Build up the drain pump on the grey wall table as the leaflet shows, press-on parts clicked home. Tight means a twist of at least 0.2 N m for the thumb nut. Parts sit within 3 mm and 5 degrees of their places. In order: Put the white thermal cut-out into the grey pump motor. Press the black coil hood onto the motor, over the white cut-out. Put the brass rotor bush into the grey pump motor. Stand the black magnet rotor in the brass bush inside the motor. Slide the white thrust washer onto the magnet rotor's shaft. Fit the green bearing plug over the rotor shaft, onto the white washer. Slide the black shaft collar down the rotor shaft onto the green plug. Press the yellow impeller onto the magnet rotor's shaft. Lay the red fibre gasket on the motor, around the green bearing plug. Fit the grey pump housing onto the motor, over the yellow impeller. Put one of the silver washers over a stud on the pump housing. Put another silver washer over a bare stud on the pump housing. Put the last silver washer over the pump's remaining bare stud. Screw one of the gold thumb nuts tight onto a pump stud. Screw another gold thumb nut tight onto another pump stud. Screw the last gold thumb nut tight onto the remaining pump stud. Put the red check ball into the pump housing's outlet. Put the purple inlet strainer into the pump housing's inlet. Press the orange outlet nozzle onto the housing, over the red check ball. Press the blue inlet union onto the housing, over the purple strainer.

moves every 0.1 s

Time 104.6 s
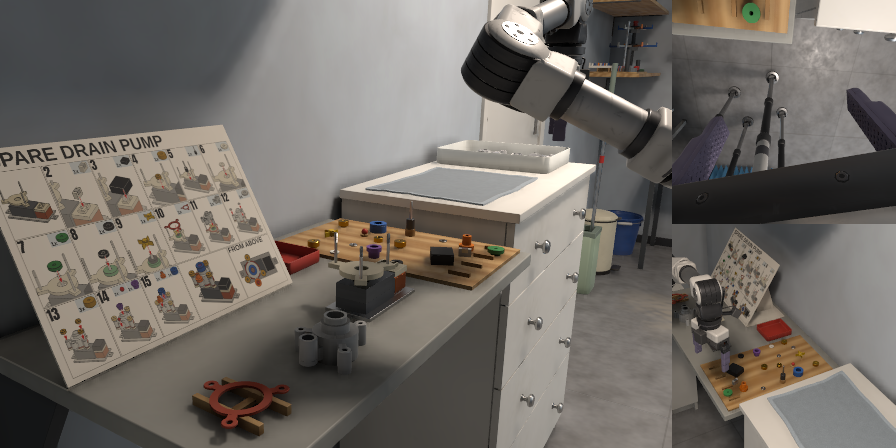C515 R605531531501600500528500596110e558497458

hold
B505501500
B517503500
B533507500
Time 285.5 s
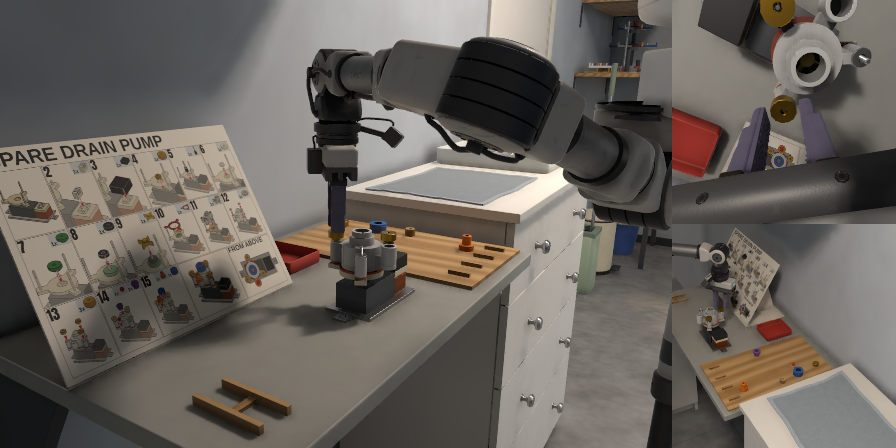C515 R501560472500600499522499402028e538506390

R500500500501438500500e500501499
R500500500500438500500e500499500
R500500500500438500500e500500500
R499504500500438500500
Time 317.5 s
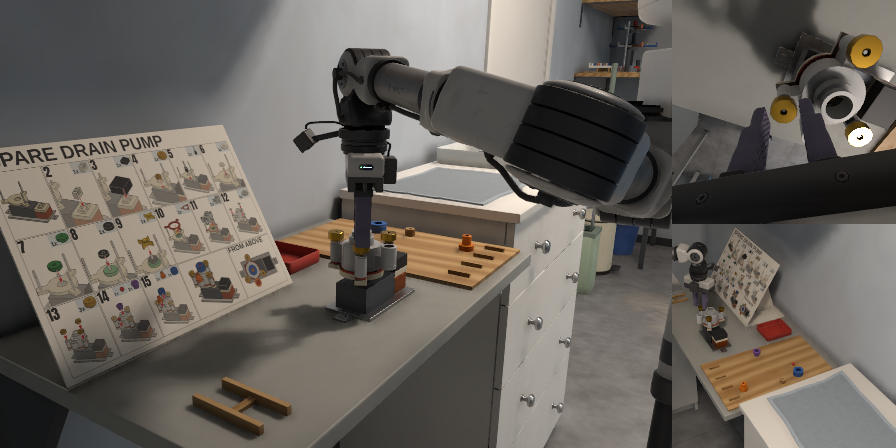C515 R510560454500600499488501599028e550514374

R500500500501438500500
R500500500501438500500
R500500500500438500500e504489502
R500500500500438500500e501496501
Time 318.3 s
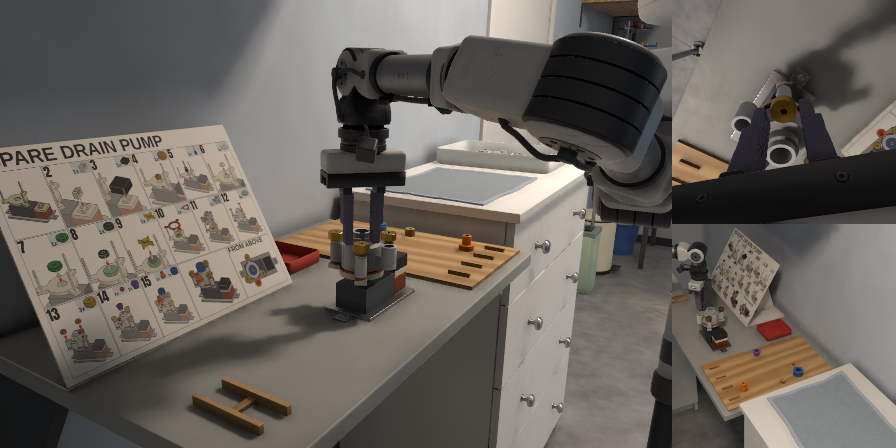C515 R510560454500600499406500466028e554505375

R500500500500438501500e501500499
R500500500500438501500e499502500
R500500500500438500500e502497499
R500499500501438500500e501499500
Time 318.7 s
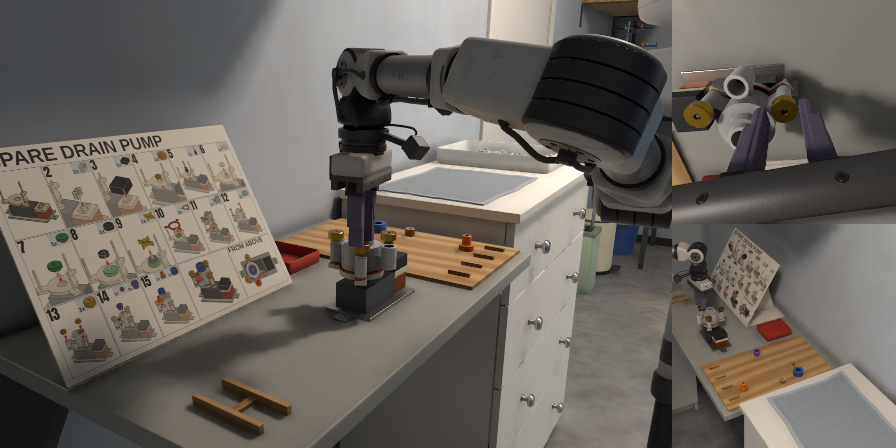C515 R510560454500600500467500405028e554506375

R500499500500438500500e500500500
R500500500500438500500e500500500
R500500500500438500500e499503499
R500500500500438501500e501500499
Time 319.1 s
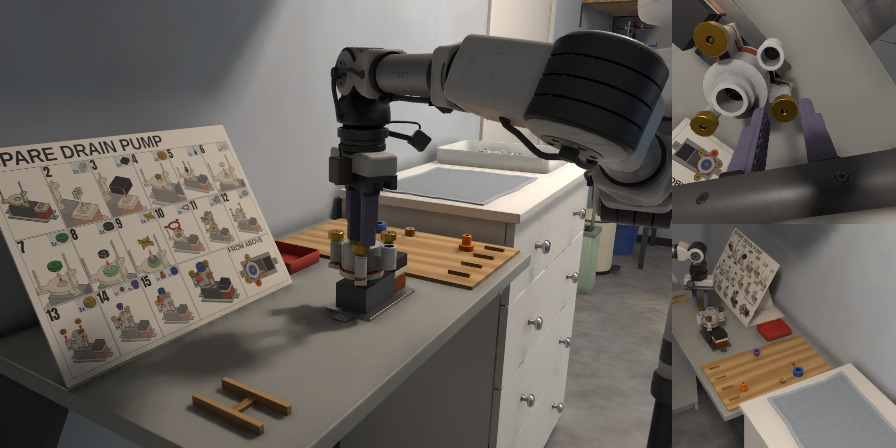C515 R510560454500600500544500410028e554506375

R500500500500438501500e499503499
R500500500500438500500
R500504500501438500500e506486503
R500507500500442500500
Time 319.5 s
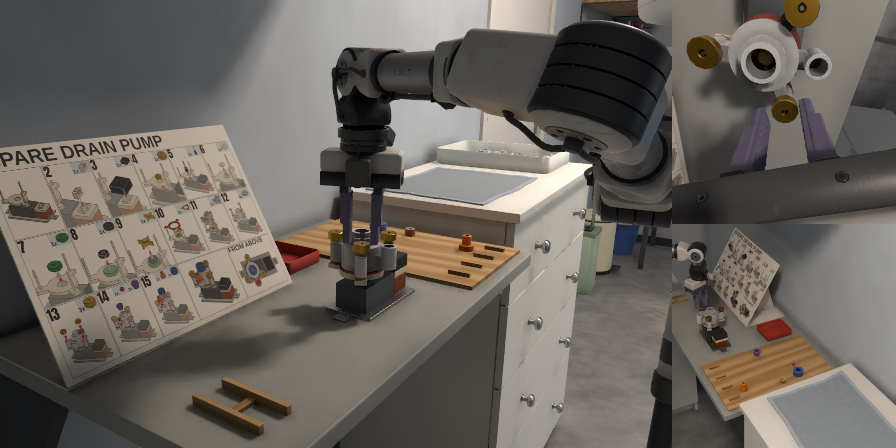C515 R510560454500600500599500489028e555503375

R501506500500463500500
R500502500500486500500
hold
R500500500
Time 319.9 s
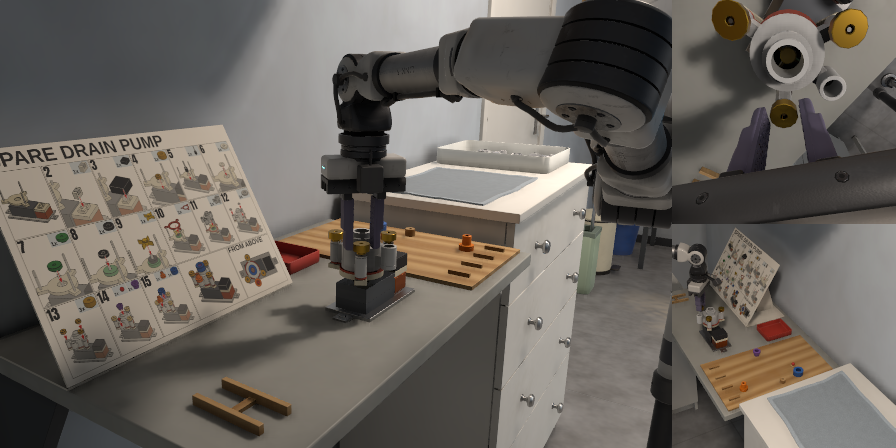C515 R510562454500600500598500522028e556499376

hold
hold
R500500500500500500486
hold
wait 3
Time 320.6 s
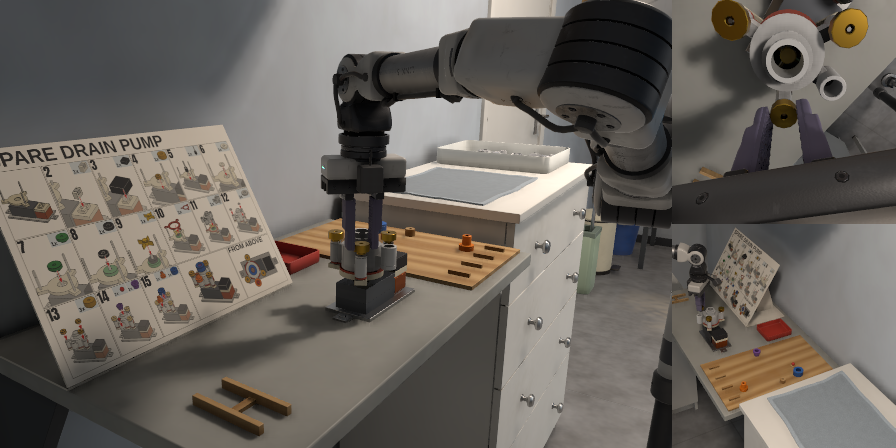C515 R510562454500600500598500522023e556499376

hold
R500500500500512500500
R500500500500535500500
R500500500500551500500
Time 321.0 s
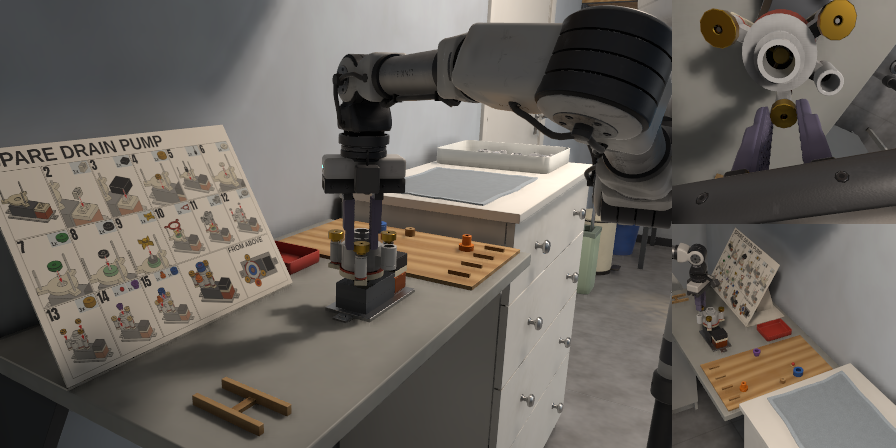C515 R510562454500600500600500500023e555502376

R500500500500557500500e489527496
R500500500500557500500
R500500500500557500500
R500500500499558500500
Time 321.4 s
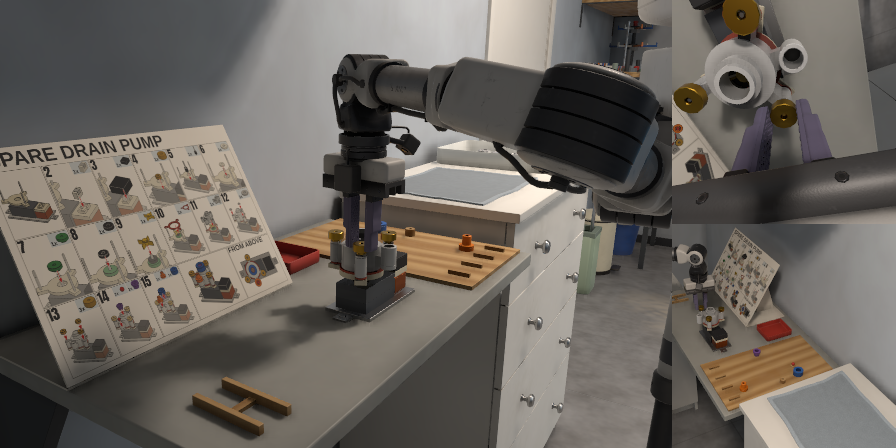C515 R510562454500600500568500427023e552512374

R500499500499558500500
R500499500499558499500
R500499500500558499500e497505501
R500499500500557500500
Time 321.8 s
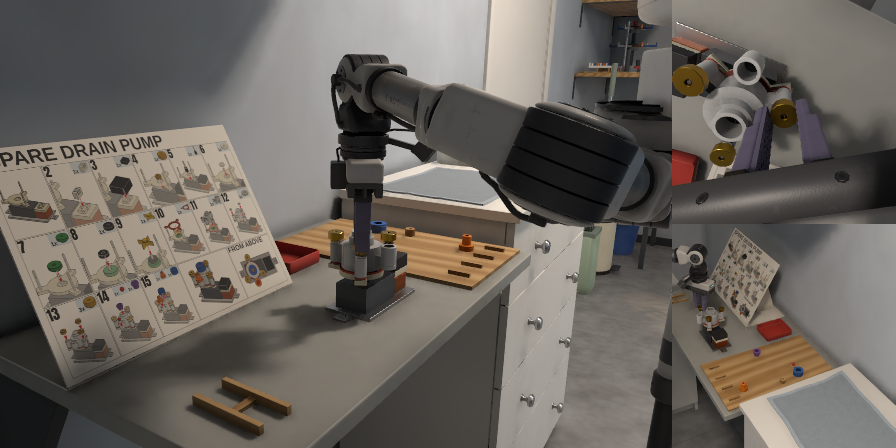C515 R510562454500600500501500400023e549518374

R500500500500557500500e502495500
R500499500500558500500
R500500500500558500500e501496501
R500500500499558500500e500497501
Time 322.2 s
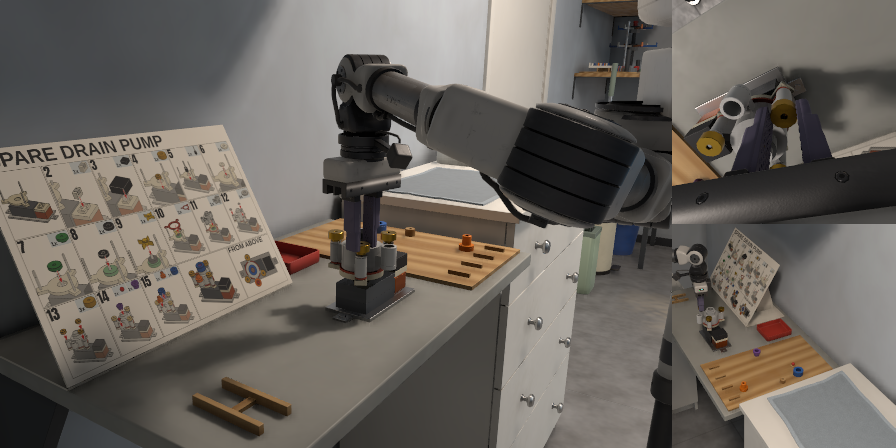C515 R510562454500600500420500440023e549518374

R500500500499557500500e500498500
R500500500499558500500e500499500
R500500500500558500500
R500500500500558500500e501498500
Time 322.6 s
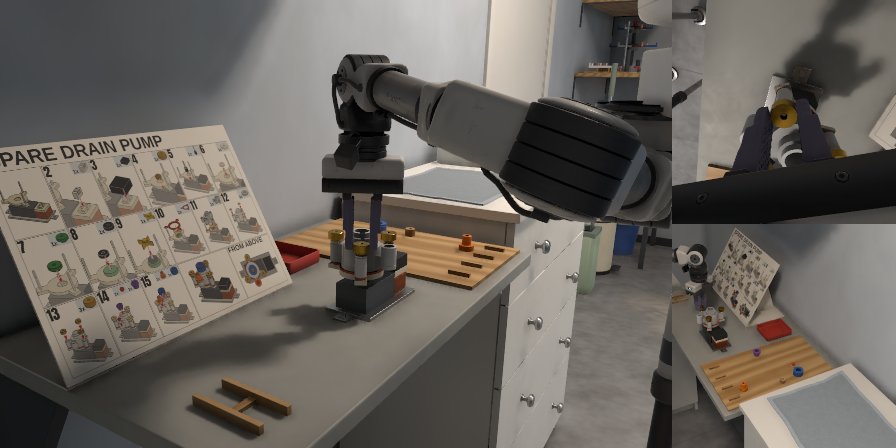C515 R510562454500600500402500519023e549519374

R500499500499557500500
R500500500499557500500e501495501
R500500500500558500500e501499500
R500500500500558499500e501497500
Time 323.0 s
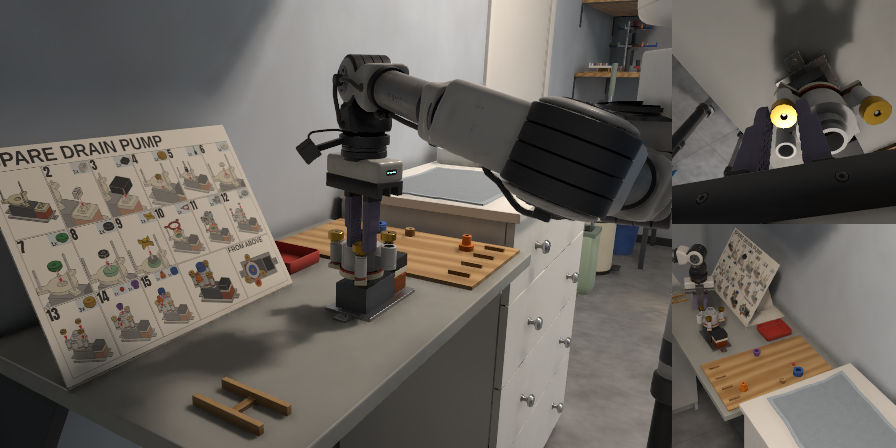C515 R510562454499600500448500585023e549518374

R500500500499558500500e500498501
R500499500499558500500e498503501
R500500500499558500500e500497501
R500499500499557500500
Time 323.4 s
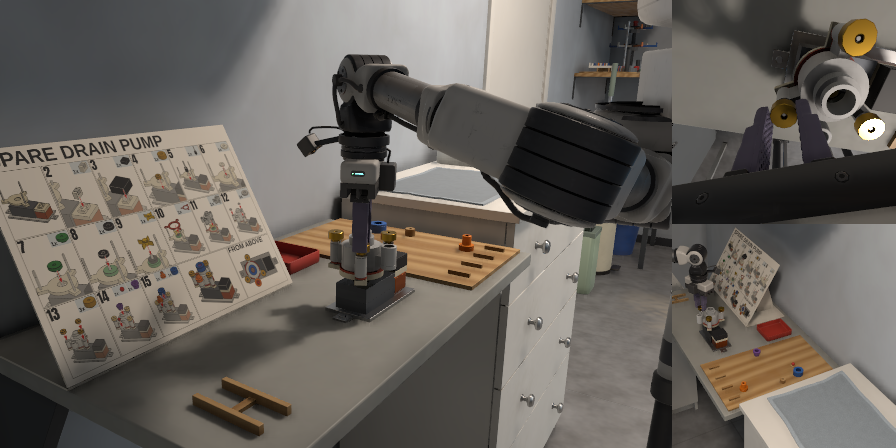C515 R510562454500600500518500598023e549518374

R500499500499557500500
R500499500499545500510e495512501
R500499500500523500505
R500499500500507500500
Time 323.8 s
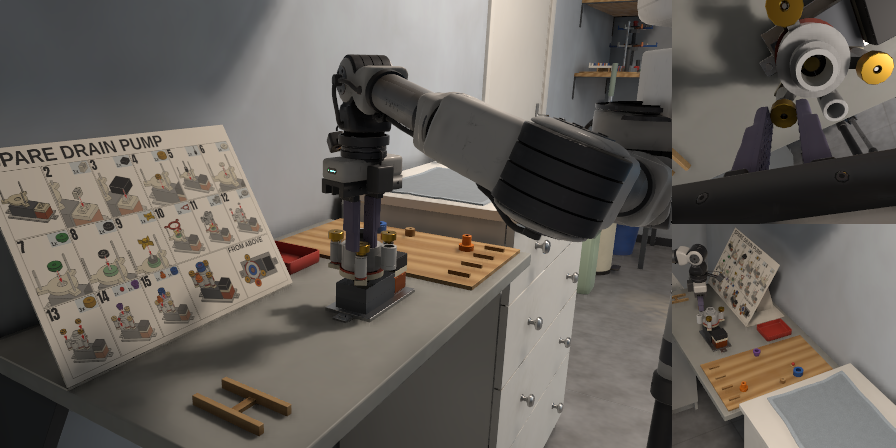C515 R510562454500600500578500562029e548522374

hold
R500498500500486500500
R500494500500462500500
R500493500500445500500
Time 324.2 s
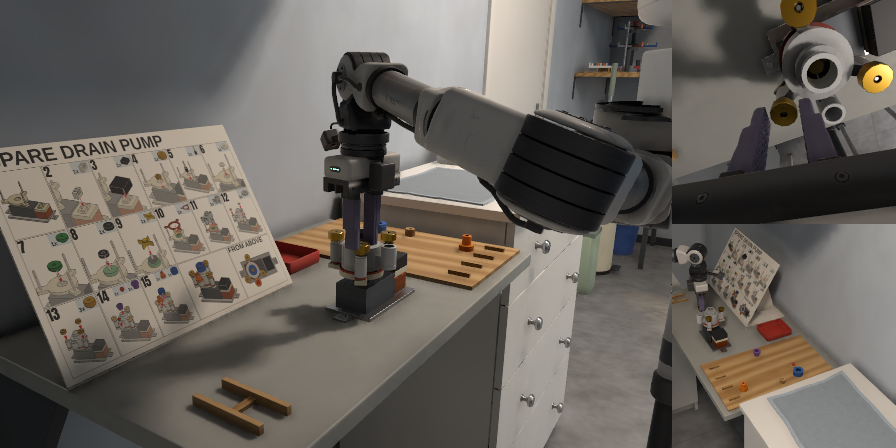C515 R510561454500600500562500579028e549519374

R500496500500439500500
R500499500500438500500e510472502
R500500500500438500500
R500500500500438500500
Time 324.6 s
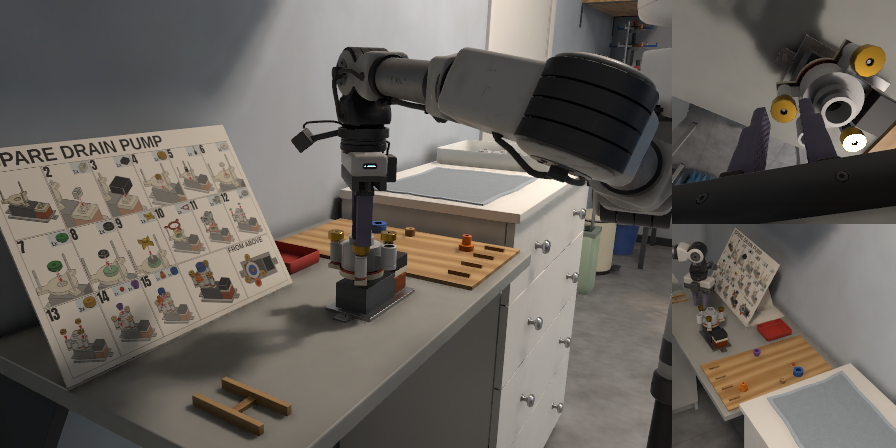C515 R510560454500600499489501599028e553508375

R500500500501438500500e504492501
R500500500501438501500e500503499
R500501500500438501500e500501499
R500500500500438500500e500499500
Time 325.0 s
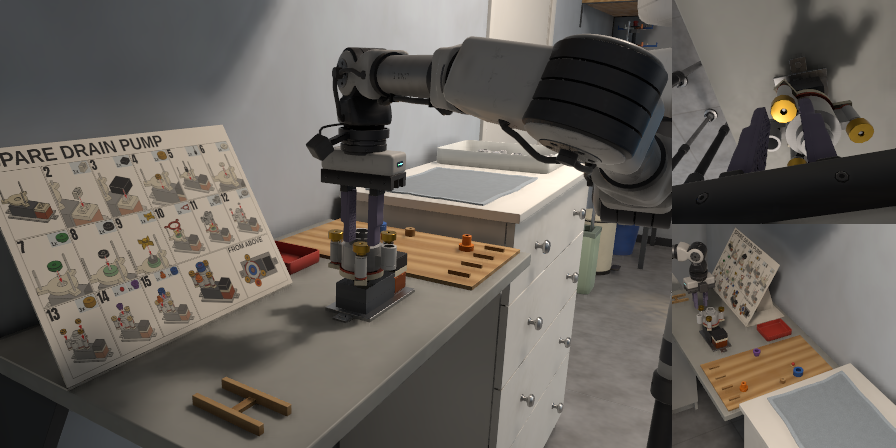C515 R510560454500600499410500544028e554506375

R500500500500438500500e501498500
R500500500501438500500e499503500
R500500500500438501500e501498500
R500500500500438501500e499503499
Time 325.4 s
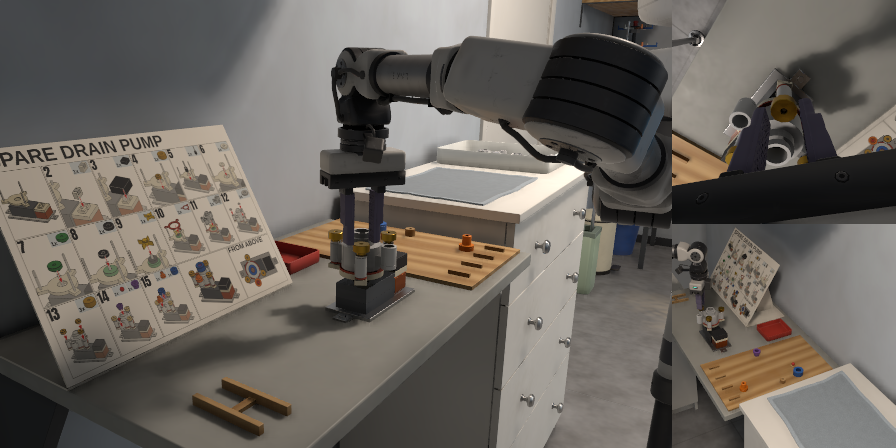C515 R510560454500600500410500457028e554505375

R500500500500438500500e499503499
R500500500501438500500e500502499
R500500500500438500500e502496500
R500500500500438500500e501497501
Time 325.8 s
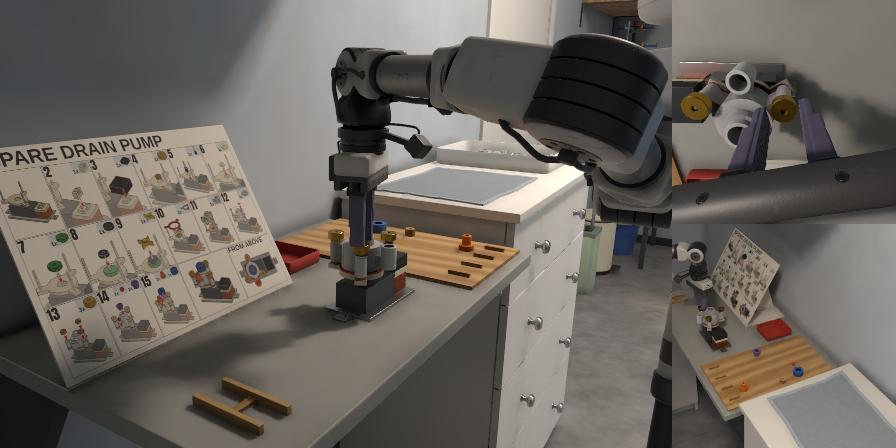C515 R510560454500600500477500403028e554506375

R500500500500438500500e499502500
R500500500500438501500e501500499
R500500500500438501500e500502499
R500500500500438500500e500500500
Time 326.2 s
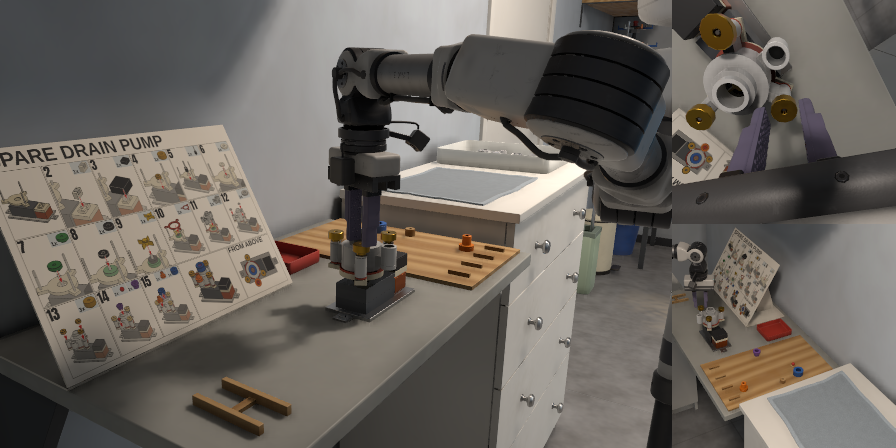C515 R510560454500600500562500422028e554506375

R500500500501438500500e499502500
R500502500500438500500e503493501
R500506500500438500500
R500507500500451500500
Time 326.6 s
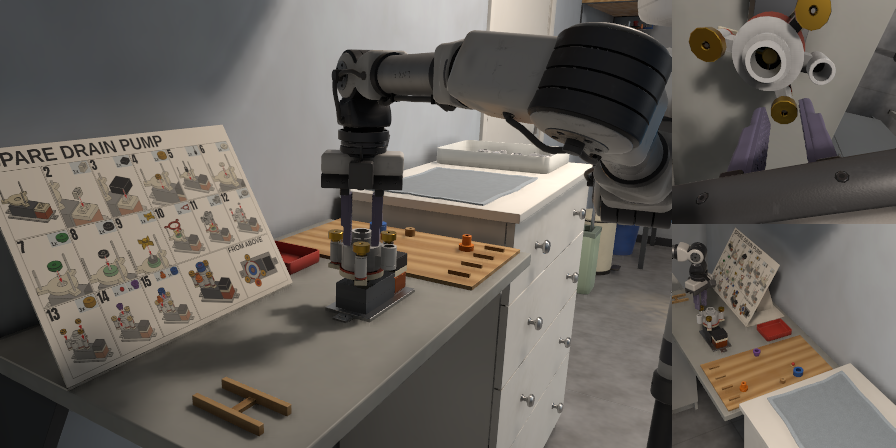C515 R510561454500600500600500499028e555503376

R500504500500475500500
hold
R500500500
hold
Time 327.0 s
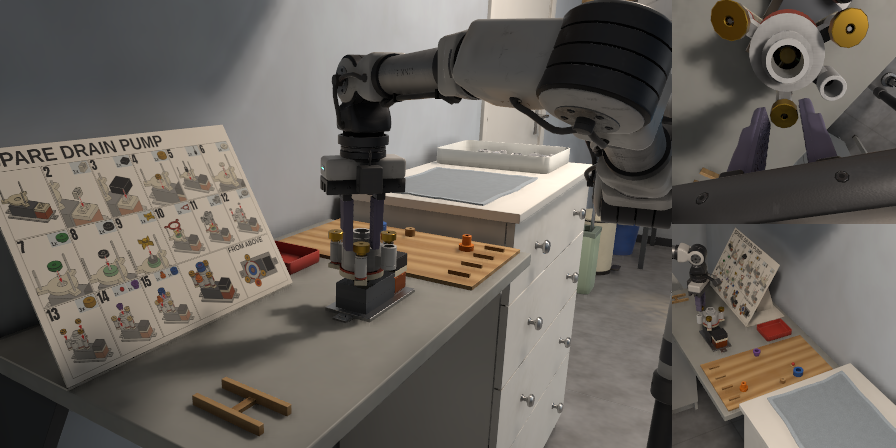C515 R510562454500600500598500521028e556500376

hold
R500500500500500500486
hold
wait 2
R500500500500504500500
